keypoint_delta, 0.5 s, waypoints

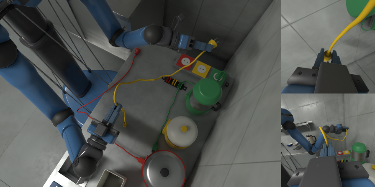R -107 729 209, 46 -8 88, 88 -1 -47, 5. L 238 758 457, 97 20 -16, -7 81 58, 27. Base. Camera 1174, -3 94 33, 100 4 0

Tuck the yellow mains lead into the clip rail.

R538521540495497502504497499 L518548520490510479499529527 B501500500
